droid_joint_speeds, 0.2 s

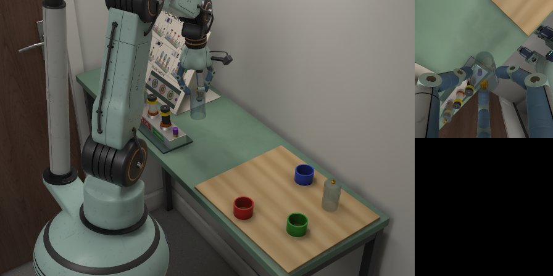R joints -32 5 113 -5 56 -154, 339 203 1073, 0 -1 -100, -99 -14 0, 40, tips 0 -28 146, 25 15 146, -23 13 146. Torso joints 283. Base. Camera -465 -1045 1991, 45 67 -59, 83 -56 -1

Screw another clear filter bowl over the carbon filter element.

[-0.60, 0.21, -0.24, -0.11, 0.10, -0.50, 0.82, 0.000, 0.000, 0.000, 0.000, 0.000, 0.000, 0.000, 0.000, 0.000, 0.000, 0.000, 0.000, 0.00]
